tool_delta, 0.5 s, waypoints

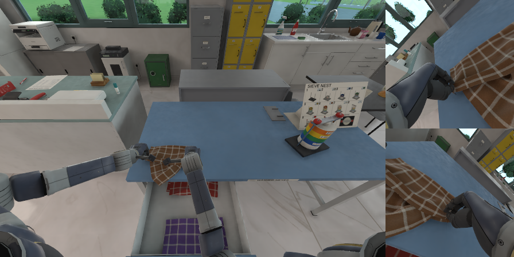R -18 642 419, -1 99 14, 0 -14 99, 0, tips 16 51 120, 25 57 125, 4 57 126, -12 51 122, -28 53 109. L -252 641 437, 0 99 14, 0 14 -99, 0, tips 17 -47 122, 21 -58 126, 4 -51 123, -13 -49 122, -27 -51 110. Base. Head 0 44. Camera 1477, 0 70 72, 100 0 0

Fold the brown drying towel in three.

R499515452491500500500t504523486i494480491m501489494r500501500l500501500 L499496450509500500500t503472483i499523489m501505498r500499500l500498500 B500500500
